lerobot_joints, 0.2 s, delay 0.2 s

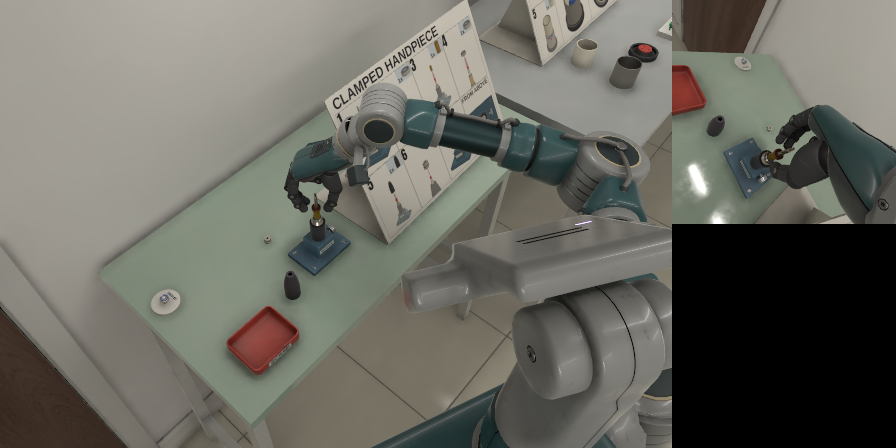R joints 85 40 -78 96 87 -62 0, 582 -30 132, 0 0 -100, 58 82 0, 25, tips 15 27 125, 23 67 125, 6 67 126, -10 40 66, -21 39 59. Torso joints 646. Base. Camera -31 193 864, 59 -25 -77, -42 -91 -3
{"j1.pos": 85.1, "j2.pos": 40.0, "j3.pos": -77.7, "j4.pos": 95.5, "j5.pos": 86.8, "j6.pos": -62.4, "j7.pos": 0.0, "grip.pos": 26, "thumb_x.pos": 14.9, "thumb_y.pos": 26.9, "thumb_z.pos": 124.8, "index_x.pos": 23.2, "index_y.pos": 66.6, "index_z.pos": 124.9, "middle_x.pos": 6.3, "middle_y.pos": 66.6, "middle_z.pos": 125.5, "ring_x.pos": -9.9, "ring_y.pos": 40.4, "ring_z.pos": 65.7, "little_x.pos": -21.3, "little_y.pos": 38.8, "little_z.pos": 59.3, "t1.pos": 646.0, "forward.pos": 0.0, "left.pos": 0.0, "turn_left.pos": 0.0}

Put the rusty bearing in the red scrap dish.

{"j1.pos": 85.0, "j2.pos": 40.1, "j3.pos": -77.7, "j4.pos": 95.7, "j5.pos": 86.8, "j6.pos": -62.3, "j7.pos": 0.1, "grip.pos": 16, "thumb_x.pos": 14.9, "thumb_y.pos": 32.9, "thumb_z.pos": 124.8, "index_x.pos": 23.2, "index_y.pos": 63.6, "index_z.pos": 125.9, "middle_x.pos": 6.3, "middle_y.pos": 60.6, "middle_z.pos": 125.5, "ring_x.pos": -10.0, "ring_y.pos": 40.6, "ring_z.pos": 65.8, "little_x.pos": -21.0, "little_y.pos": 38.8, "little_z.pos": 59.3, "t1.pos": 646.0, "forward.pos": 0.0, "left.pos": -0.1, "turn_left.pos": 0.0}
